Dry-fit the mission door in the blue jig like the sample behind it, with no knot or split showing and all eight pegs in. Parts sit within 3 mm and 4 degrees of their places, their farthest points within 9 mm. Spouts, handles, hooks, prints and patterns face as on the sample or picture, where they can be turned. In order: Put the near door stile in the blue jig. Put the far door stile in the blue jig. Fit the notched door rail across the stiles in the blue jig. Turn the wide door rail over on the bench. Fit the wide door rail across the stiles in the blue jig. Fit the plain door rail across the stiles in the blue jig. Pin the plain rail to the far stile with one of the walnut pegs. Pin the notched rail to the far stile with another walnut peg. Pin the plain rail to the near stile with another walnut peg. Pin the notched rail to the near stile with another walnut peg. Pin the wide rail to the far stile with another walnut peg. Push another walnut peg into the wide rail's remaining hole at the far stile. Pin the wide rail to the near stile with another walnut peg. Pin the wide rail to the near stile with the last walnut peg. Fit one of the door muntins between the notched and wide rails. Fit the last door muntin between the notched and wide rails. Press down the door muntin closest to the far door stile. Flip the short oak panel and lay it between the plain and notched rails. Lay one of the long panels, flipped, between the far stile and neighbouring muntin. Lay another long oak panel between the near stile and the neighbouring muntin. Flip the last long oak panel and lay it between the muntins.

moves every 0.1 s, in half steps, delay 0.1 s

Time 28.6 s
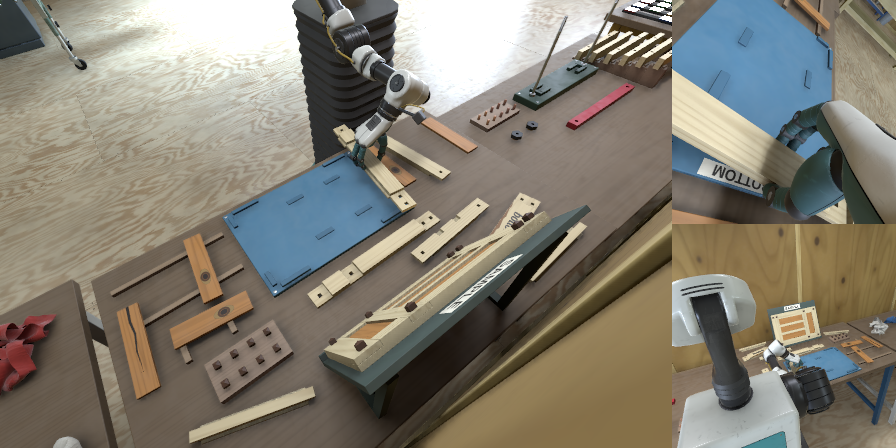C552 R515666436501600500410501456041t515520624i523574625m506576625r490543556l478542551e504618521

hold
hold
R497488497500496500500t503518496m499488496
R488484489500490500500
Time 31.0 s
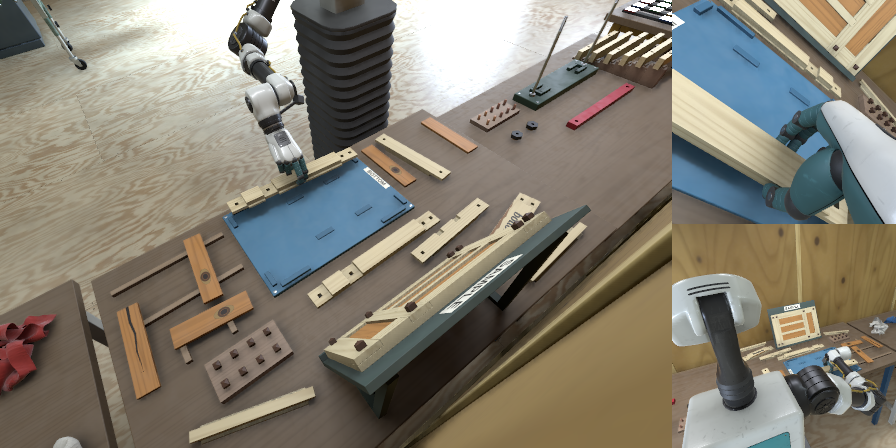C552 R461667428502600494556493417041t515520624i523574625m505576625r490543556l478542551e423615527

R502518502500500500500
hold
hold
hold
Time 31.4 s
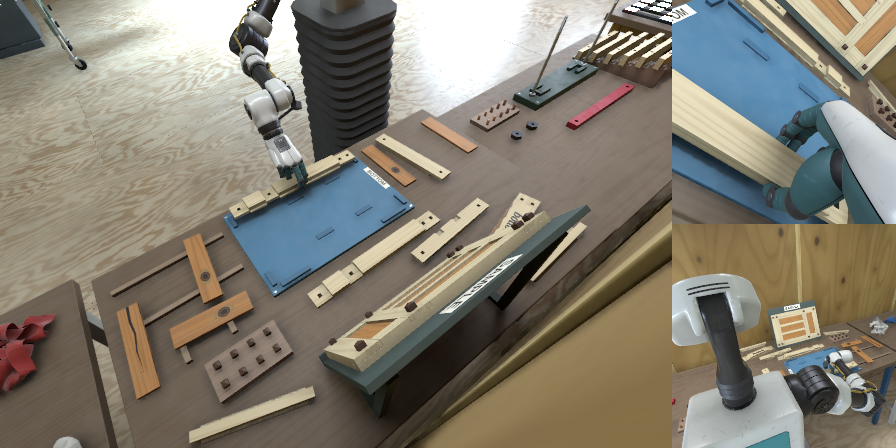C552 R460672428503600494557493418041t515520624i523574625m505576625r490543556l478542551e424617528

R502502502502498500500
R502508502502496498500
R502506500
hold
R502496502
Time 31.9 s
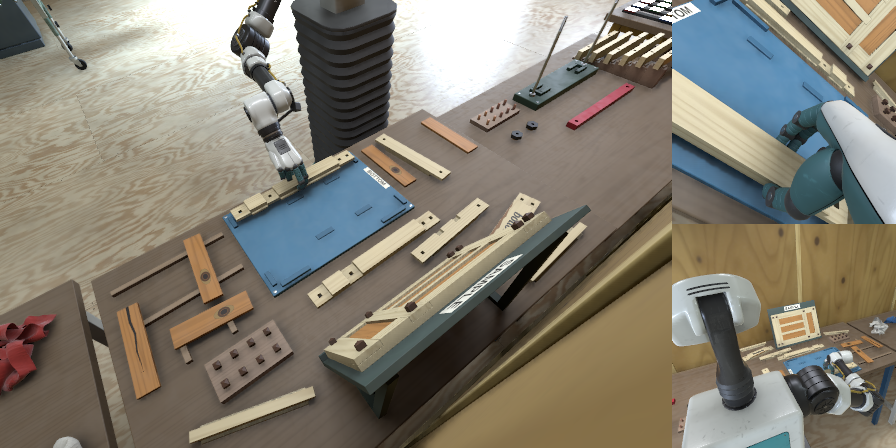C552 R460673428504600495559494419041t515520624i523574625m505576625r490543556l478542551e425617527

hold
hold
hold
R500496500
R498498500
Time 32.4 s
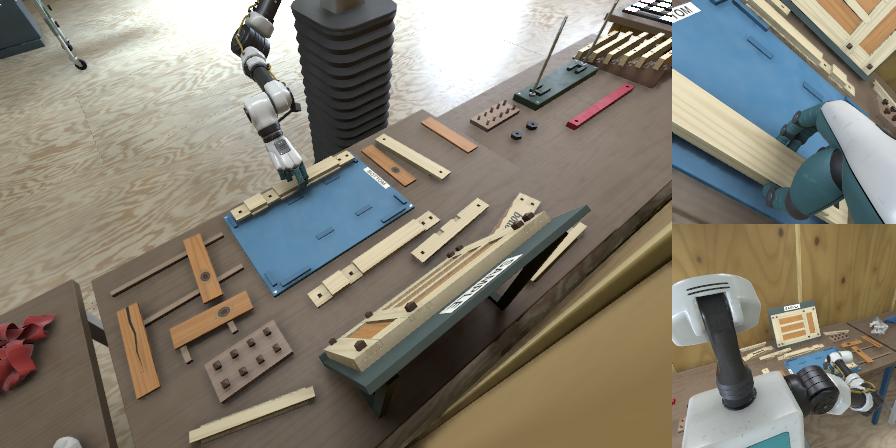C552 R460674428504600495559494419041t515520624i523574625m505576625r490543556l478542551e425617527

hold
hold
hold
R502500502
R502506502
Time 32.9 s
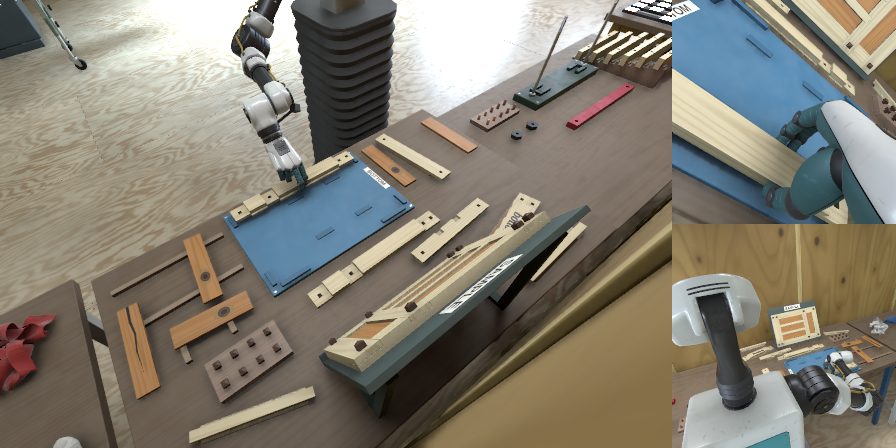C552 R460674428504600495559494419041t515520624i523574625m505576625r490543556l478542551e425617527

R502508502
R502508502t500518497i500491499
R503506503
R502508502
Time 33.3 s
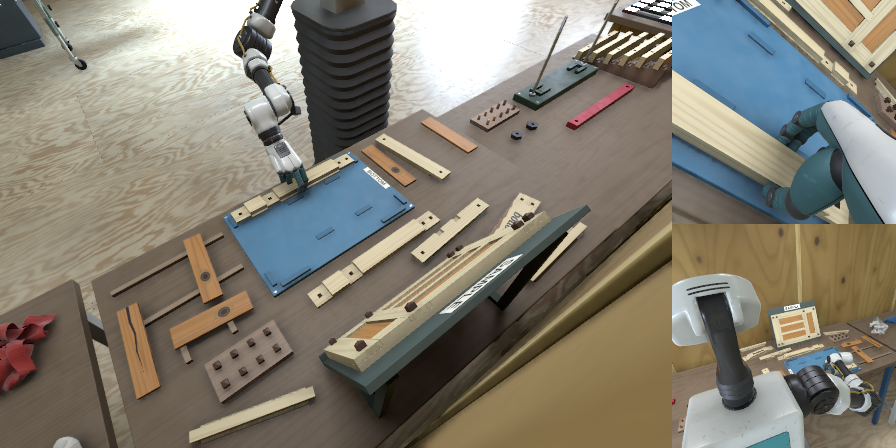C552 R460676428504600495559494419041t515520624i523574625m505576625r490543556l478542551e427618527

hold
hold
R501498504
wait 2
Rt500509498i500496499m500494498
Rt501500500i500499500m500499500
Rt500498500i500502500m500502500
Rt500496500i500504500m500504500
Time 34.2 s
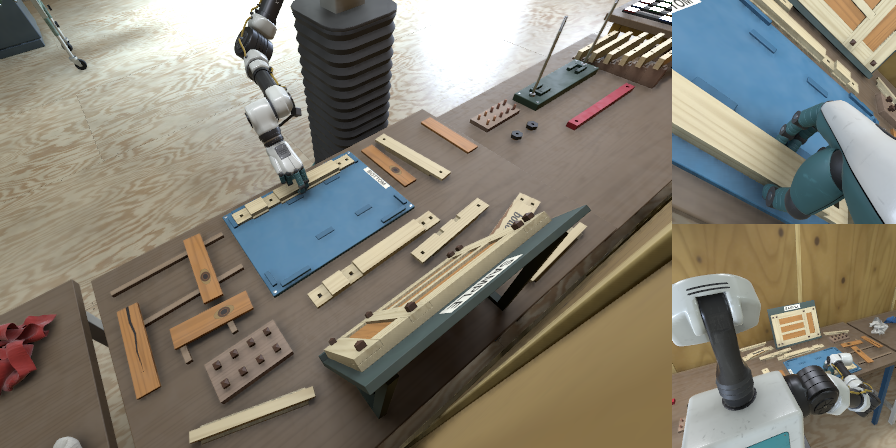C552 R460677428504600495559494419042t515518624i524575626m505576625r490543556l478542551e427619527

Rt500494500i500507500m500507500r500499502l500499501
Ri500507500m501507500r501497503l500500503
Rt500497500i500506500m501505500r500499505l500499503
Ri500501500r500499503l501498506
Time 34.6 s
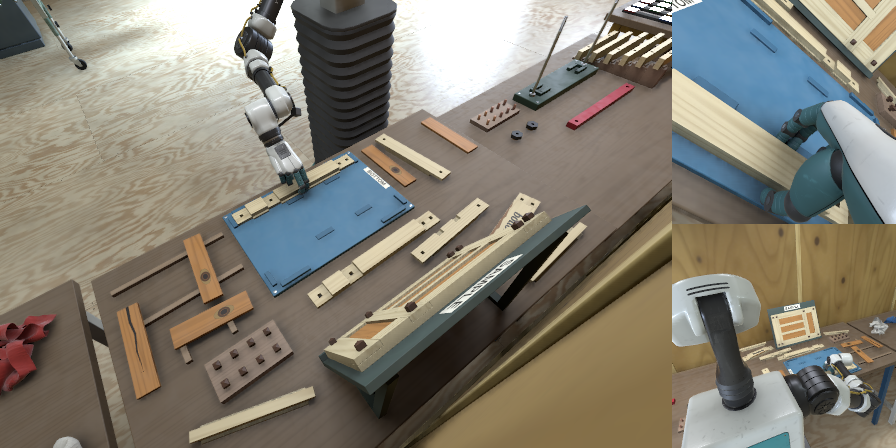C552 R460677428504600495559494419052t515514624i524581626m505579625r490542557l478541552e427619527

R502490500i500499500m501505501r500501505
R502476500i500498500r500499505l500500503
R502458498m500499500r500499505l500500502
R504446499m500497500
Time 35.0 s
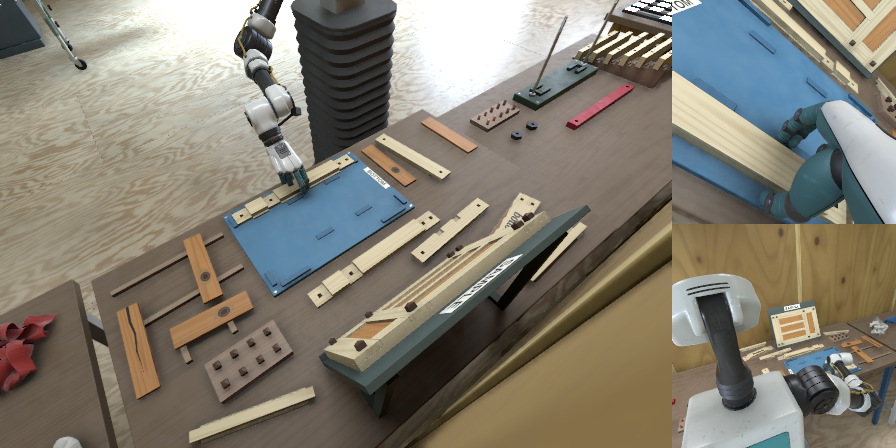C552 R460676428504600495559494419056t515513624i524582626m507585625r490541563l478539558e427618527

R514448491500504500500
R529462478502510500500m500498500l501500501
R550478458503516503500
R569490439505522503500
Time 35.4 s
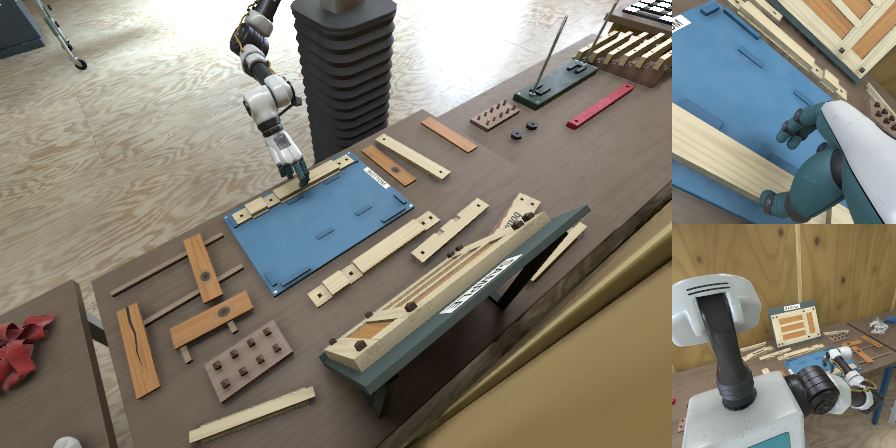C552 R462667426503600495556494418054t515512624i524581626m507582625r490540566l478539559e426616525

R580496432505524503500
R578498433505524503500
R565498447503520505500
R546496465501514504500
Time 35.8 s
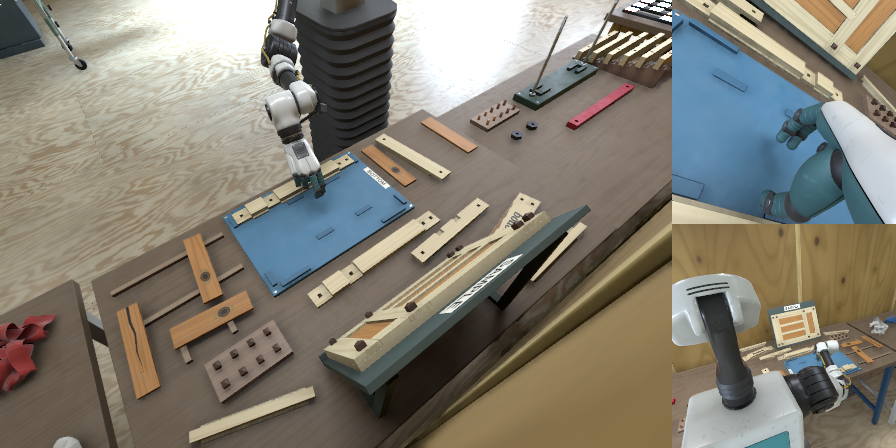C552 R476667413501600499543499410054t515512624i524581626m507581625r490540566l479539560e452620514

R524496483500508502500
R510496494
hold
hold
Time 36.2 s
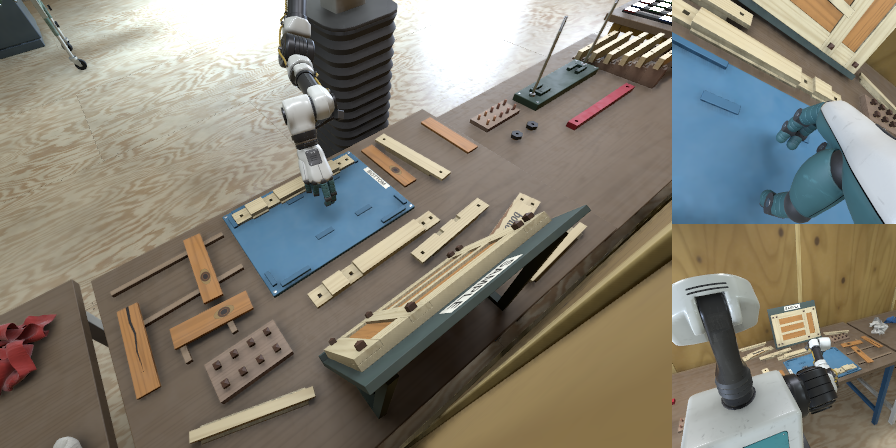C552 R482667408500600500537500407054t515512624i524581626m507581625r490540566l479539560e463617510

hold
B502497503
B506487511
B513474524
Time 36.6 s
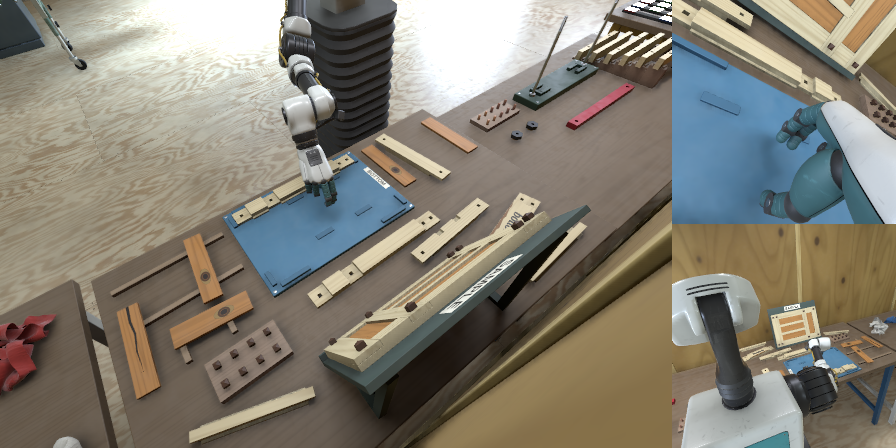C552 R483667408500600500537500407054t515512624i524581626m507581625r490540566l479539560e464617509

B520462536
B526452544
B529447548
B530446550
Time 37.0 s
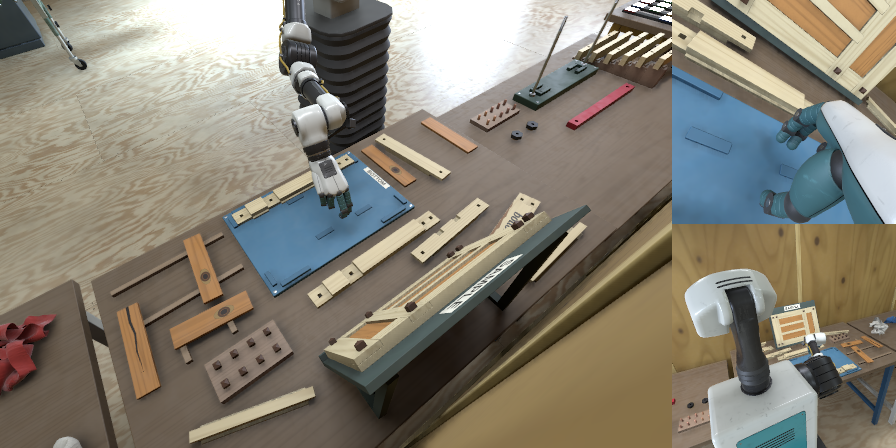C552 R493666393500600499545499411054t515512624i524581626m507581625r490540566l479539560e465617491

B528450547
B524457541
B517468531
B510481519
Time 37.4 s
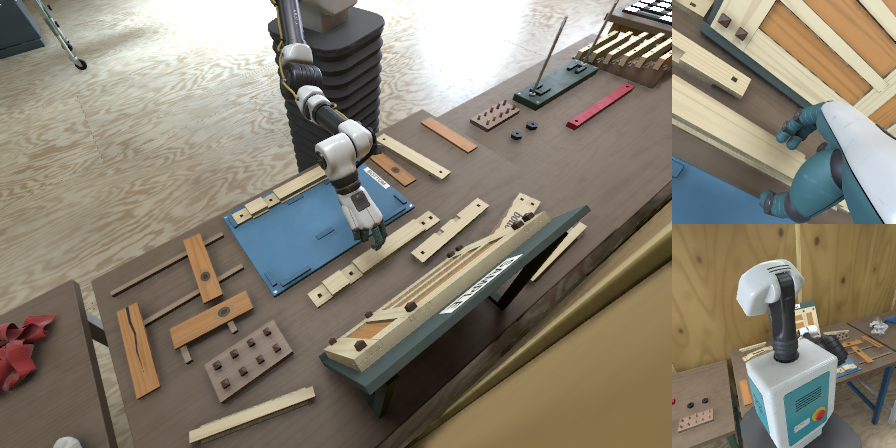C552 R514668368500600500558500419054t515512624i524581626m507581625r490540566l479539560e472617462

hold
hold
hold
hold
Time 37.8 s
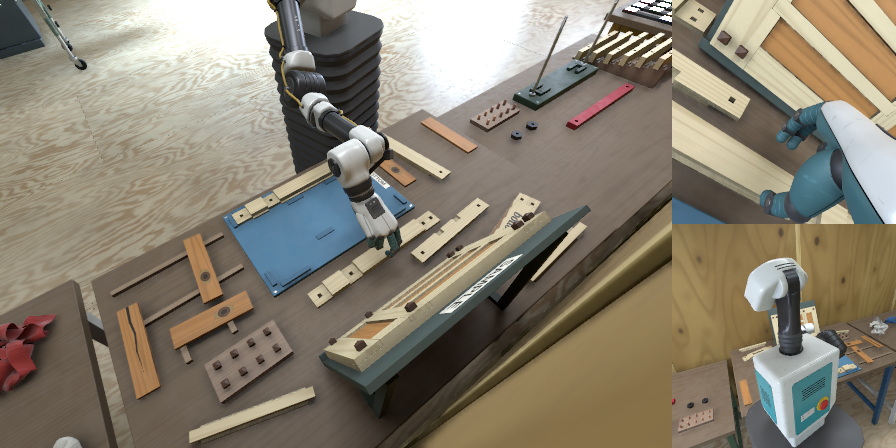C552 R518667366500600500560500420054t515512624i524581626m507581625r490540566l479539560e472618460

hold
hold
hold
hold
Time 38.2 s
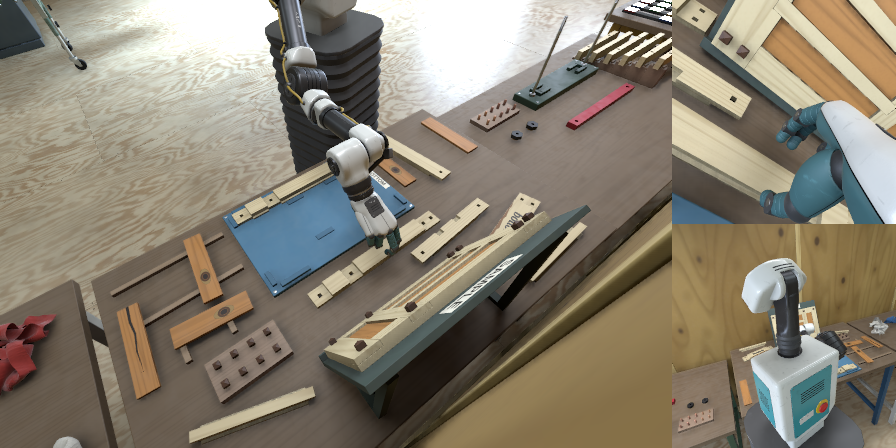C552 R517667366500600500560500420054t515512624i524581626m507581625r490540566l479539560e473617459

hold
hold
hold
R498504502
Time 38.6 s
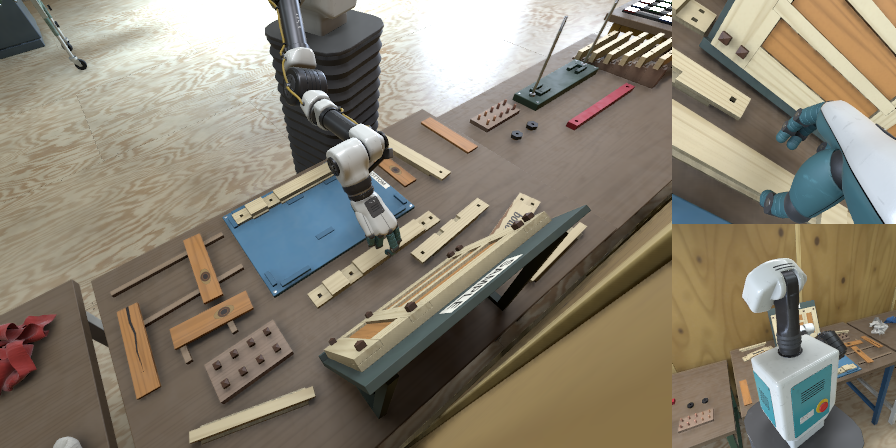C552 R517667366500600500560500420054t515512624i524581626m507581625r490540566l479539560e473617460

R498512500
R498518502
R500516502
hold
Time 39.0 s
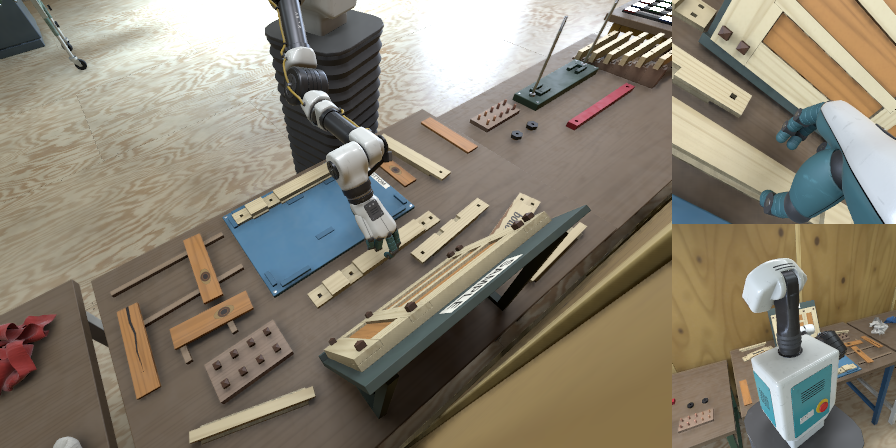C552 R517669366500600500560500420054t515512624i524581626m507581625r490540566l479539560e473617459

R499500504
hold
hold
hold
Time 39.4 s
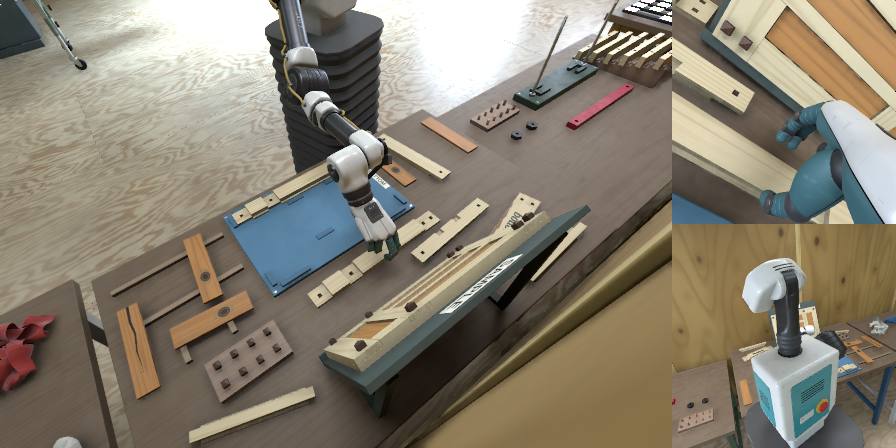C552 R517671366500600500560500420054t515512624i524581626m507581625r490540566l479539560e474617460

R499508504
R499520504500502500500
R501530504
R500530502
R500528502
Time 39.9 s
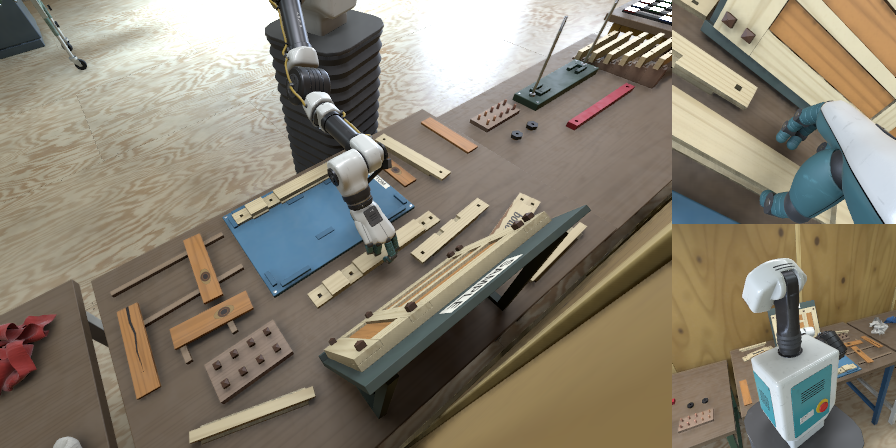C552 R517675366500600500559500419054t515512624i524581626m507581625r490540566l479539560e475617460

R499520504
hold
R499500504
R499496504
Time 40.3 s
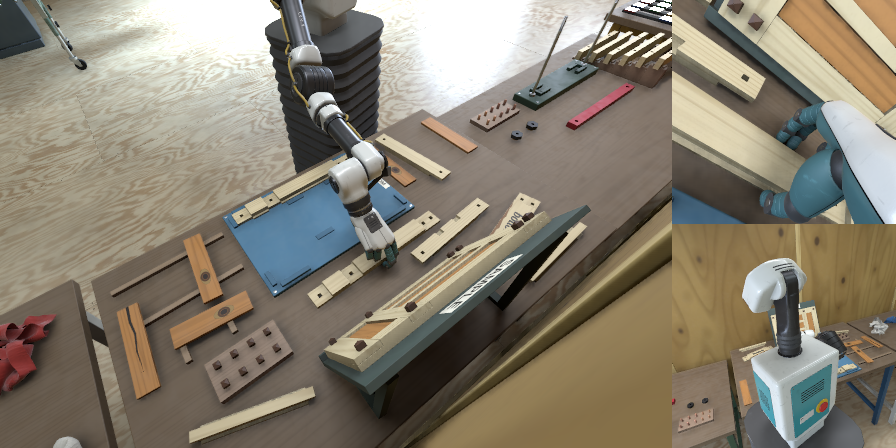C552 R517680366500600500559500419054t515512624i524581626m507581625r490540566l479539560e477616459

hold
hold
Rt500505500i500495500m500495500
hold
Ri500495500m500495500
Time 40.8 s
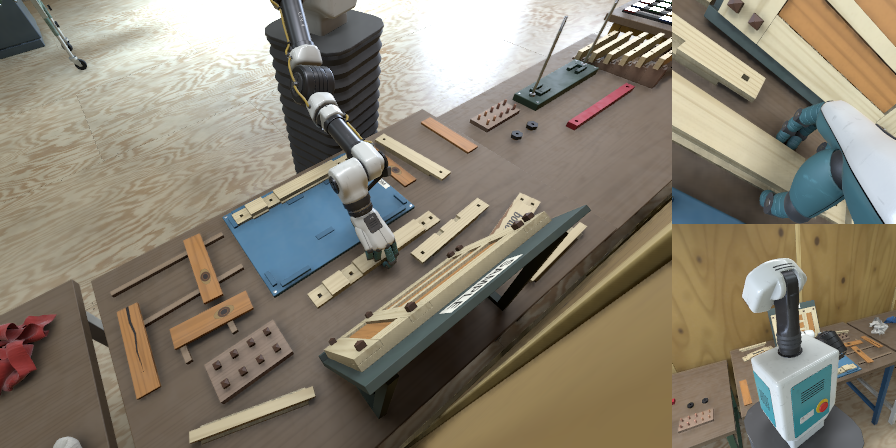C552 R517680366500600500559500419052t515513624i524580626m507580625r490540566l479539560e478615459

Rt500499500i500495500m500495500
Ri500494500m500495500
Rt500503500i500498500m500499500
Rt501512499i500496499m500497499r500500498l500500498
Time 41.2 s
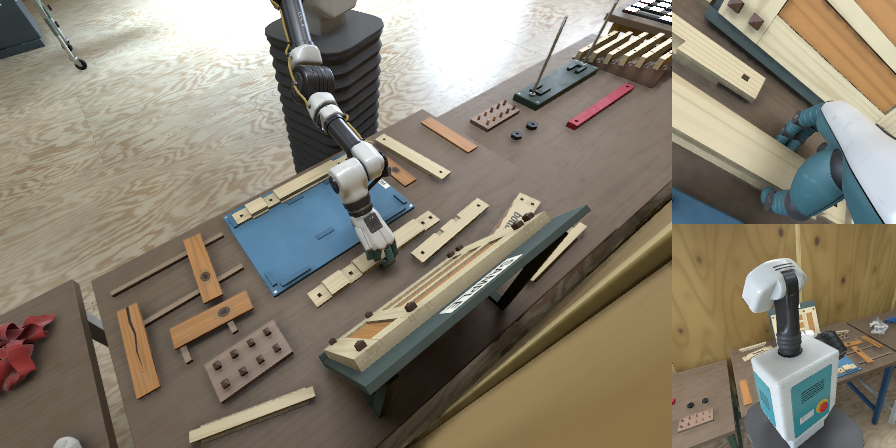C552 R517680366500600500559500419045t515514624i524574626m507574626r490540566l479539560e478615459

Rt502520497i499494498m499494498r500500497
R499486504t502521496i499491498m499492497l501500497
R500472502t502521496i499489498m499489497r500500497
R498450502r500500497l501501498
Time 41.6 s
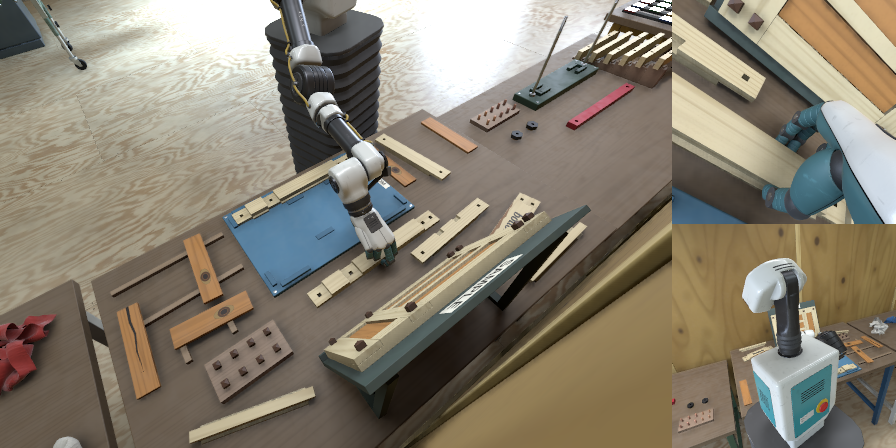C552 R517680366500600500559500419040t515519624i523574625m506574625r490540564l479539557e477616459

R495432505t501520496l500500498
R480432516r500500497l500500498
R457446529500502500500
R426468547r500501497l500501498
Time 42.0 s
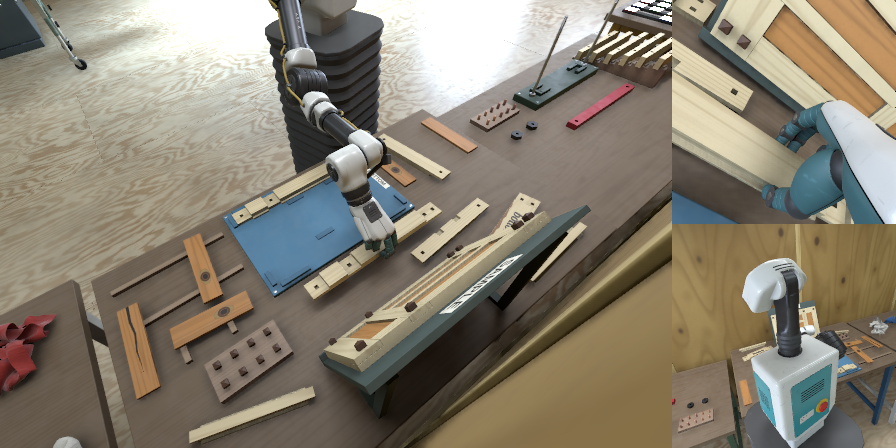C552 R516669366500600500559500419039t515519624i524573625m506573625r490540561l479540555e471618460

R403484561
R405498561502502500500
R423510551r500501498l500501498
R454520533
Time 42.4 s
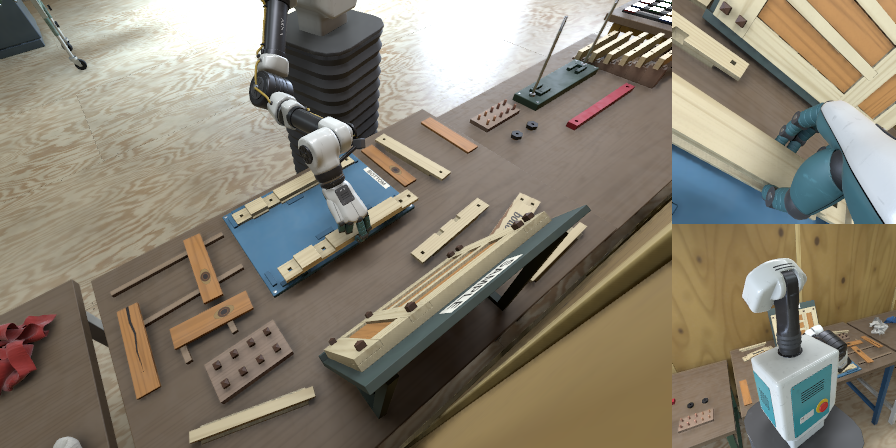C552 R499666376499600499558500419039t515519624i524573625m506573625r490541558l478541553e445622465

R480528516
R497524505m500491497r499501499
R502514502
hold
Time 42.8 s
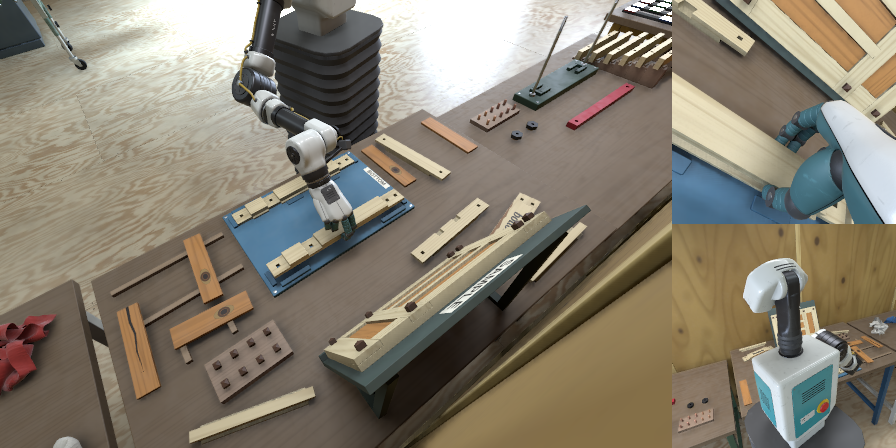C552 R493671380500600500558500418039t515519624i524573625m506573625r490541557l478541551e436622468

hold
hold
R502502500502500500500
R504508499504500501500
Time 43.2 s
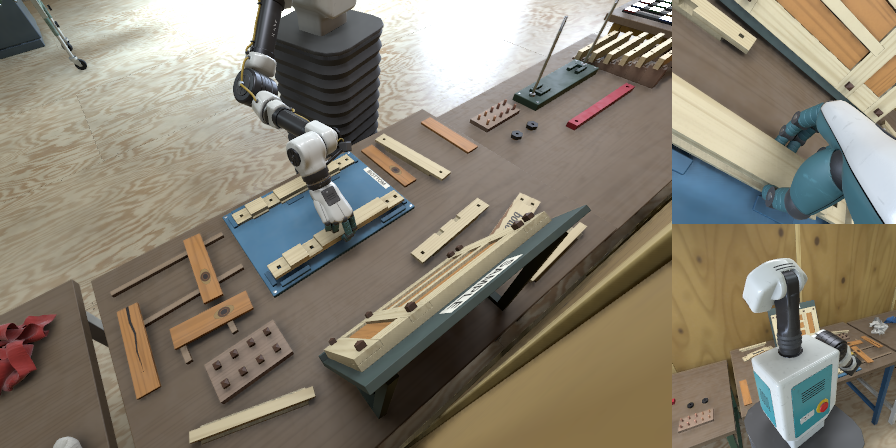C552 R493672380500600500558501418039t515519624i524573625m506573625r490542556l478541551e437622468

hold
hold
hold
R500502502
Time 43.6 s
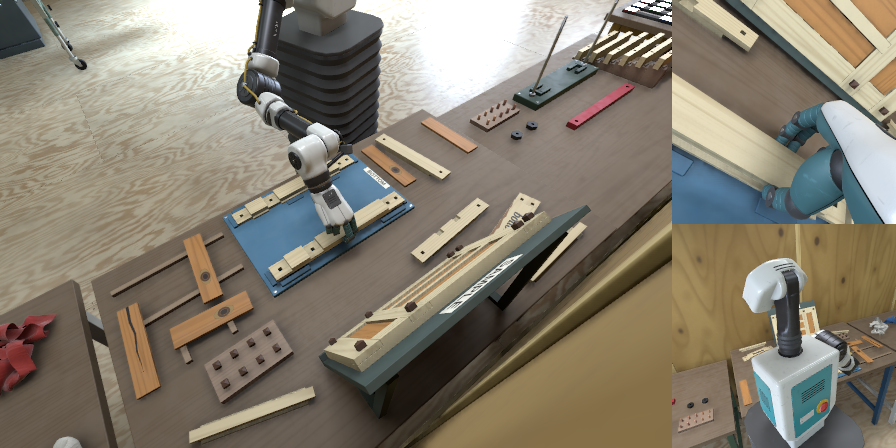C552 R494673380499600502558502418039t515519624i524573625m506573625r490542556l478541551e439622468

R500508502
R502510502
R502508502
R500508502
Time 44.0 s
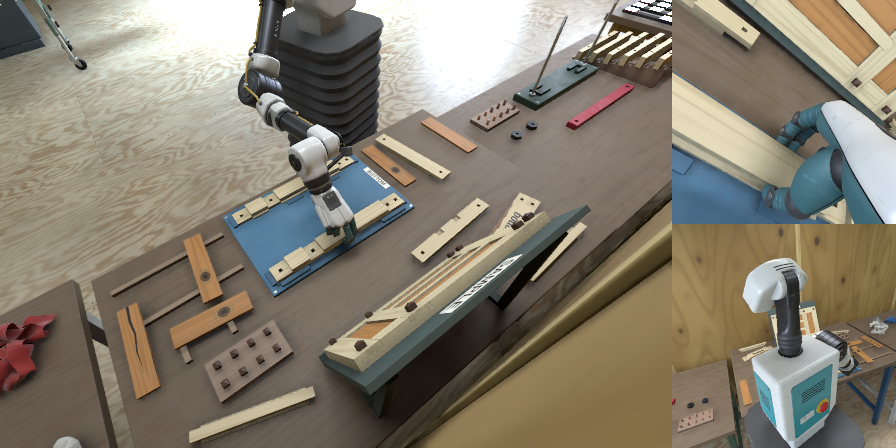C552 R493675380499600502558502418039t515519624i524573625m506573625r490542556l478541551e440623468

R500508502
hold
hold
R501498504
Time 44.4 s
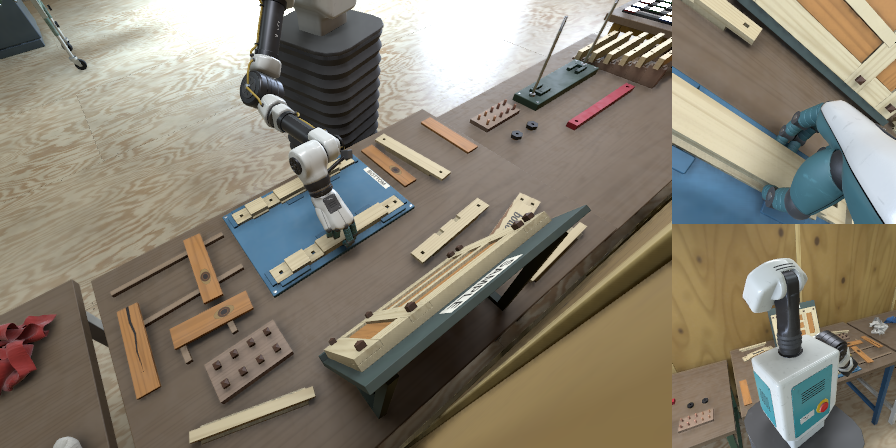C552 R493677380499600502558502418039t515518624i524573625m506573625r490542556l478541551e441624469

hold
Rt500521496m500491498r500501499
Rt500510498i499495499m500495499r500501500
Rt501500500i500499500m500499500r500499500
Rt500498500i500502500m500502500r500499500
Rt500496500i500504500m500504500
Rt500493500i500507500m500507500r500499502l500499501
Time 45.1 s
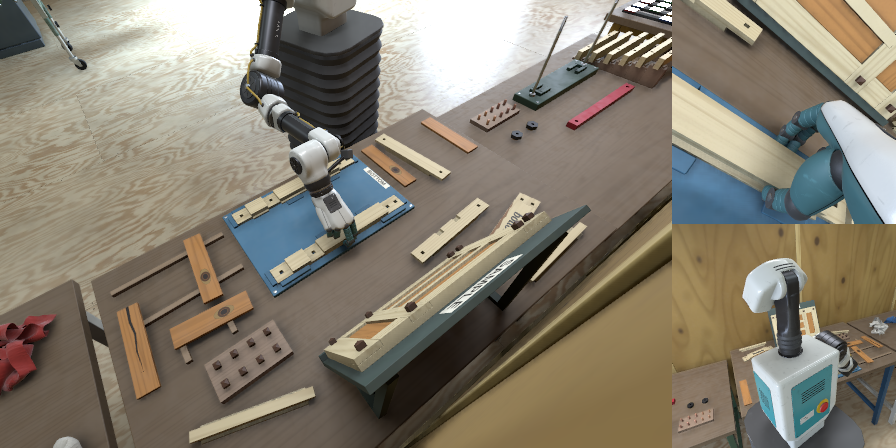C552 R494677380499600502558502418042t515517624i524574625m506574625r490541556l478542551e441624469

Ri500507500r500499504l500499504
Rt501493500i500504500l500499503
Rr500500506l501499506
R500490502l501499504
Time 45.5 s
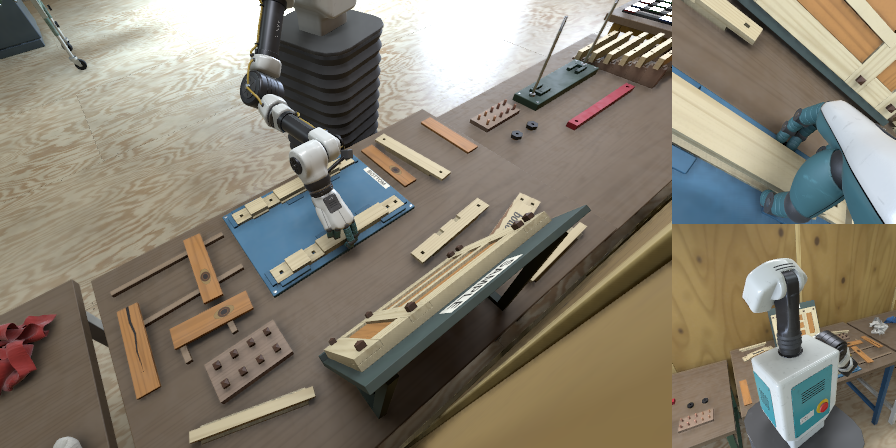C552 R494677380499600502558502418054t514512624i524581625m506581625r490540560l478540554e441624469

R500474502r500500504l501499504
R504454501t500501500r500500502
R510440502t500503500r500500502
R528440502l500500501
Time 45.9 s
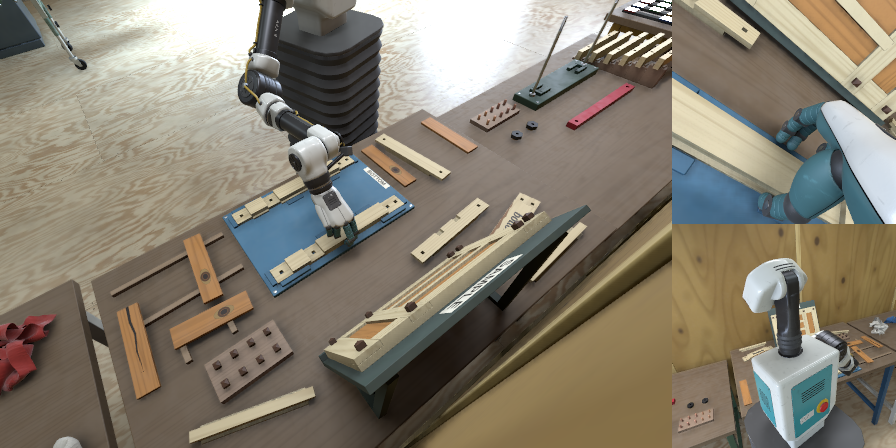C552 R494673380499600502558502418056t515510624i524581625m506581625r490540564l479539559e439623468

R553448503498498500500
R583456504498496500500
R609460505
R623458506500496500500
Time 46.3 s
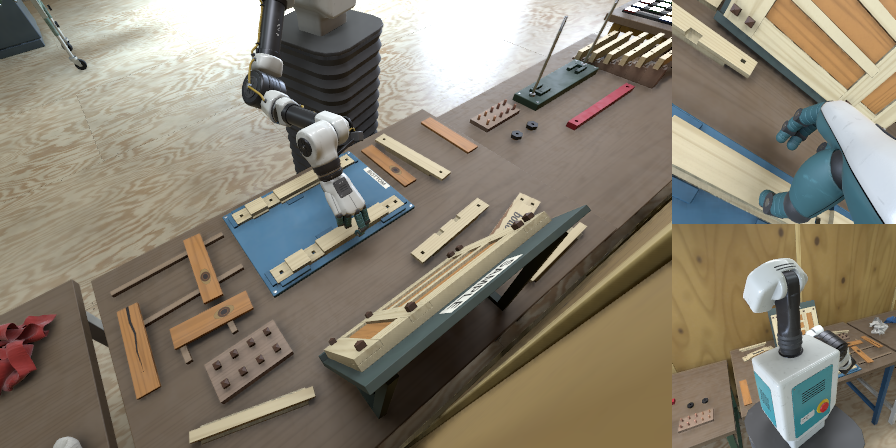C552 R503664380499600501559501419054t515512624i524581625m506581625r490540566l478539560e445623466

R629458508500496500500
R630456506498494500500
R628456505
R629456508498496500500
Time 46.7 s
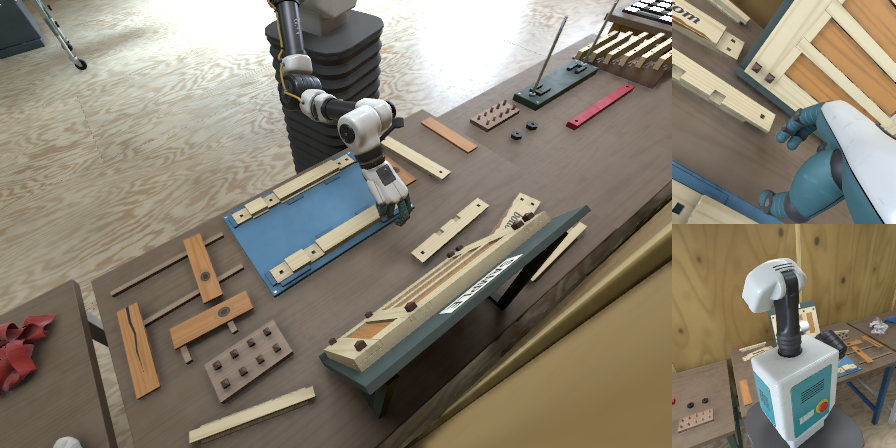C552 R527656381500600501561501421054t515512624i524581625m506581625r490540566l478539560e471624466

R627456507498496500500
R621458508498496500500
R609460507498496500500
R589468507
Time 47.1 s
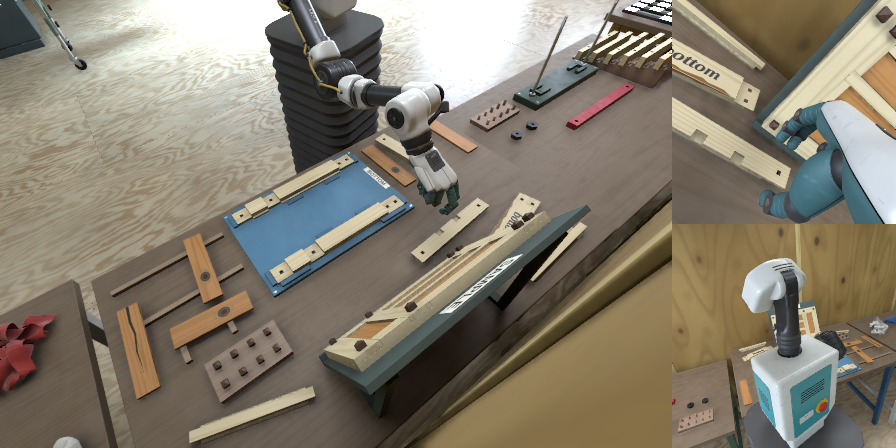C552 R555648382500600501563501423054t515512624i524581625m506581625r490540566l478539560e500612466

R560476505498498500500
R534486505
hold
hold
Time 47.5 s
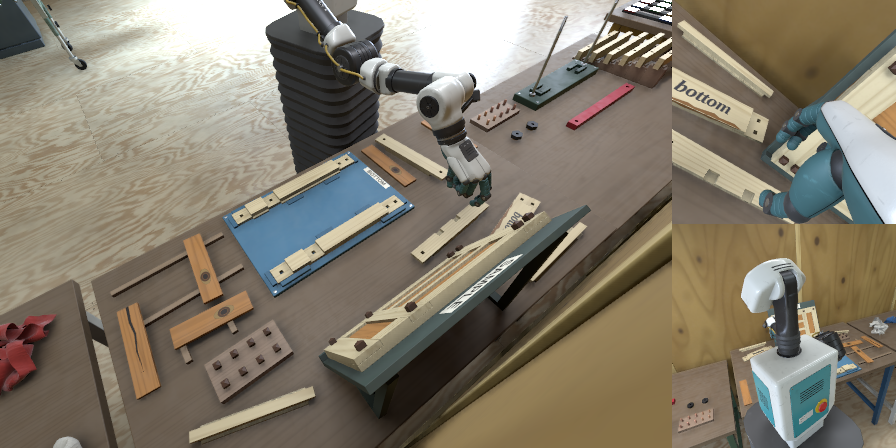C552 R566644383499600500564501423054t515512624i524581625m506581625r490540566l478539560e507606467

R498494502
hold
R500496502
R499506504e500508498
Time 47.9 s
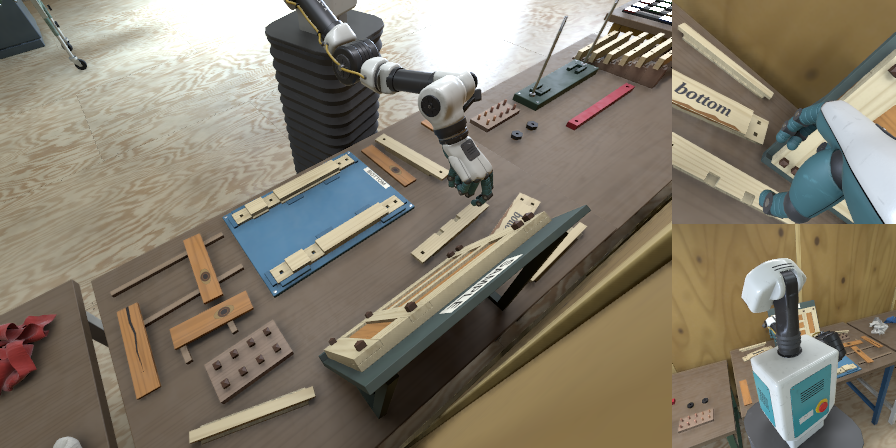C552 R567644382500600500564500423054t515512624i524581625m506581625r490540566l478539560e507605467

R499522504e500526498
R499542504e500546498
R499554504e500556498
R500554502e500556498
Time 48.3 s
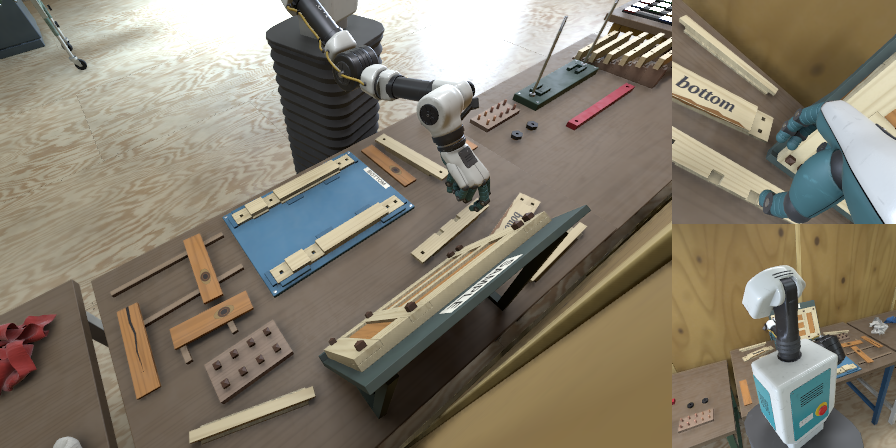C552 R567652383500600500564500423054t515512624i524581625m506581625r490540566l478539560e507613467

R500546502e499552496
R499538504e501550496
R499534504e501550496
R499538504e501552496
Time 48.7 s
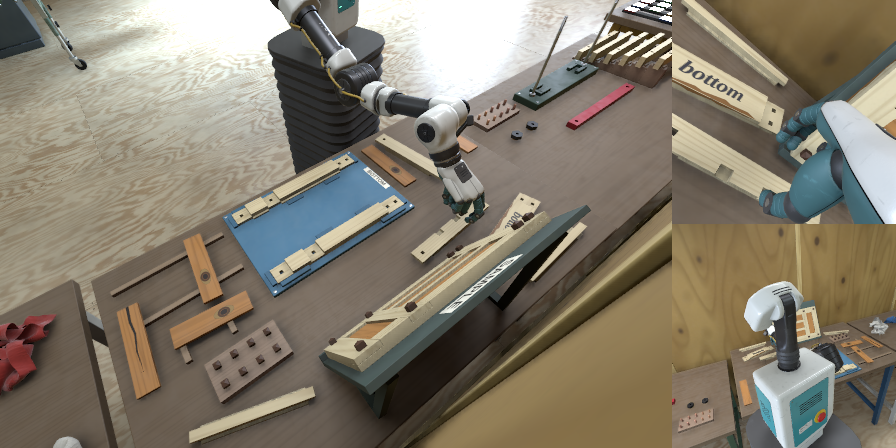C552 R567661383500600500564500423054t515512624i524581625m506581625r490540566l478539560e507624467

R500534502e501552494
R500522502e501548494
R500502502
hold
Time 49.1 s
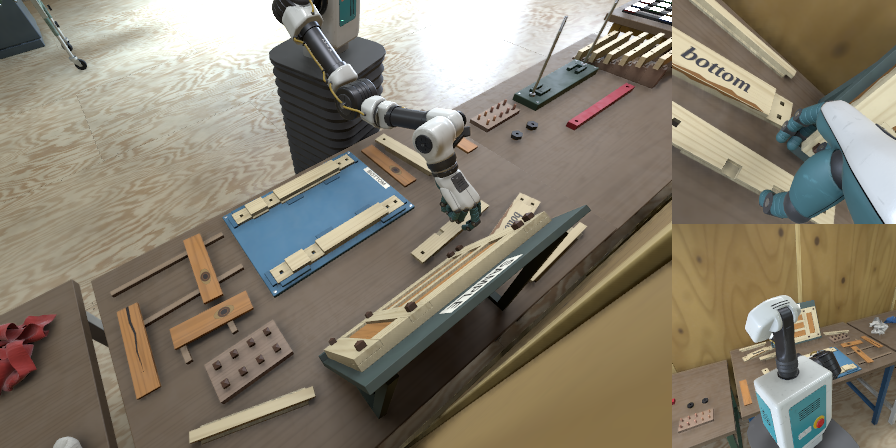C552 R567668382500600500564500423054t515512624i524581625m506581625r490540566l478539560e507634466

hold
hold
hold
R499510504
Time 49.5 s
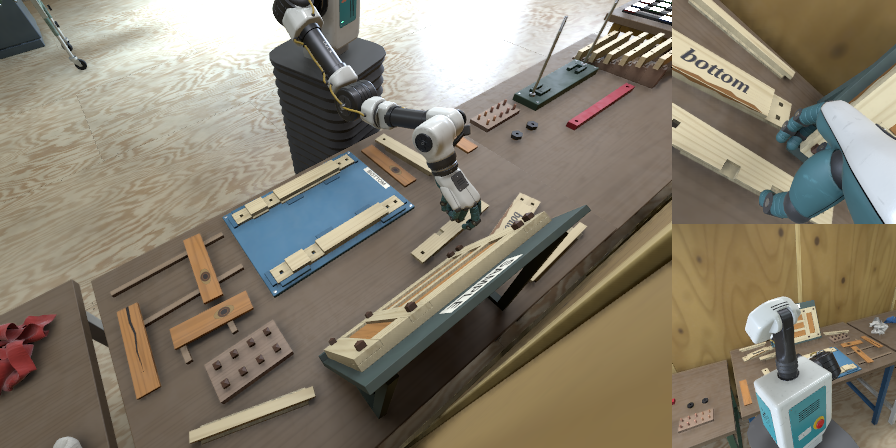C552 R566666382500600500564500423054t515512624i524581625m506581625r490540566l478539560e507633466

R499518504
R499524504
R499520504
R499512504
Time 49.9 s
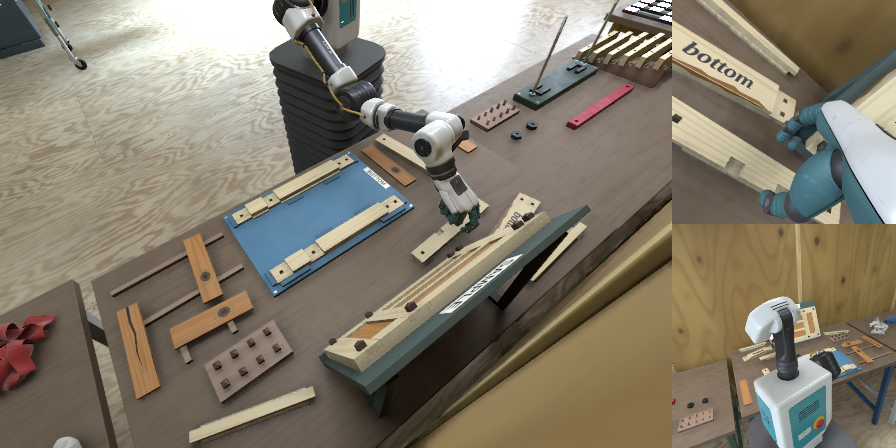C552 R566670383500600500564500423054t515512624i524581625m506581625r490540566l478539560e507634466

hold
hold
hold
R500508502
R500520502
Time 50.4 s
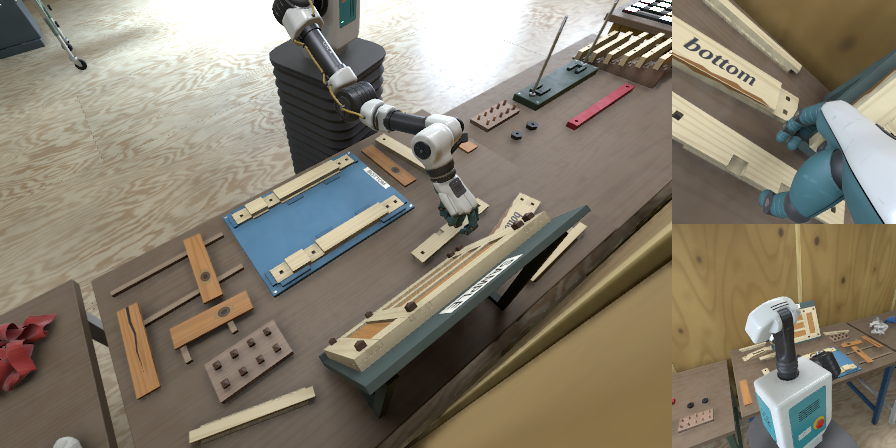C552 R566672383500600500564500423054t515512624i524581625m506581625r490540566l478539560e506634466

R500530502
R500530502
R499526504
R499520504
